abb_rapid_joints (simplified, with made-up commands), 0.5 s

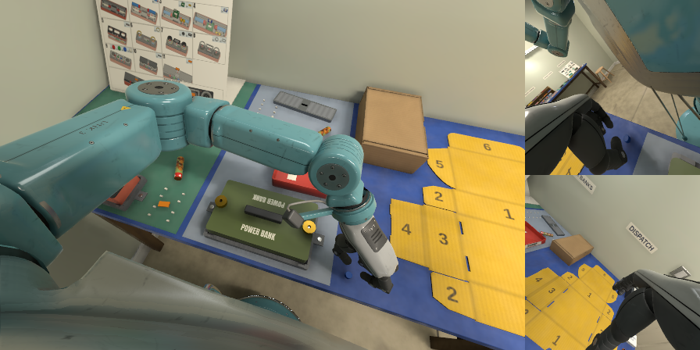R joints -8 75 76 125 95 -112 22, 314 -453 313, 0 0 -100, 100 0 0, 96, tips 15 -12 123, 21 106 124, 4 106 125. L joints 81 9 -91 106 91 -53 -28, 281 -116 38, -7 -6 -100, 48 87 -9, 10, tips 17 -30 106, 17 -65 108, 6 -43 74. Torso joints 251. Base. Head 18 57. Camera 158 22 470, 52 17 -84, 31 -95 0
T_ROB_R: MoveAbsJ [-7.6,74.6,75.8,125.4,94.6,-111.6,22.2], v10, fine, tool0;
T_ROB_R: g_MoveTo 96.0;
T_ROB_R: Set_thumb [15.0,-12.0,123.1];
T_ROB_R: Set_index [21.2,105.6,124.3];
T_ROB_R: Set_middle [4.0,106.3,125.3];
T_ROB_L: MoveAbsJ [80.9,8.9,-91.4,106.2,90.6,-53.4,-27.6], v10, fine, tool0;
T_ROB_L: g_MoveTo 9.6;
T_ROB_L: Set_thumb [17.4,-29.5,106.5];
T_ROB_L: Set_index [17.4,-64.9,108.1];
T_ROB_L: Set_middle [5.8,-43.2,73.7];
Set_torso [250.8];
Set_base [0.0,0.0,0.0];
Set_head [18.1,57.0];

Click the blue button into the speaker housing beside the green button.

T_ROB_L: MoveAbsJ [77.7,8.4,-93.8,104.5,87.7,-51.5,-28.9], v60, fine, tool0;
T_ROB_L: g_MoveTo 9.4;
T_ROB_L: Set_thumb [17.3,-28.7,106.5];
T_ROB_L: Set_index [17.2,-65.2,107.9];
T_ROB_L: Set_middle [5.7,-43.4,74.0];
